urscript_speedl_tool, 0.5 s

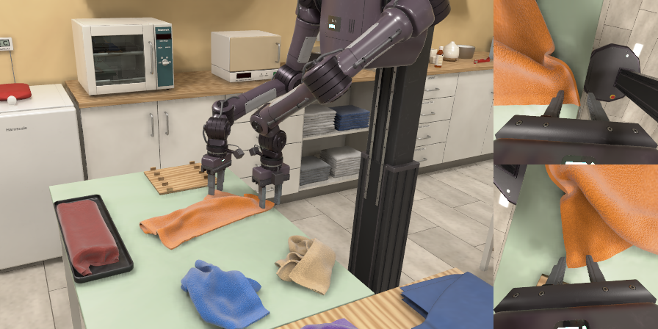R -88 667 1425, -3 100 -4, -51 -5 -86, 39. L 87 666 1335, 0 100 -1, 85 0 52, 45. Base. Camera 1482, 1 38 93, 100 -2 0

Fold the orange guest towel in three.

speedl(in_tool([0.000, -0.001, 0.000, 0.00, 0.00, 0.00]), a=5) # right
rq_move(183) # right
speedl(in_tool([0.000, -0.001, 0.000, 0.01, 0.00, 0.01]), a=5) # left
rq_move(173) # left
set_base([0.000, 0.000, 0.000])
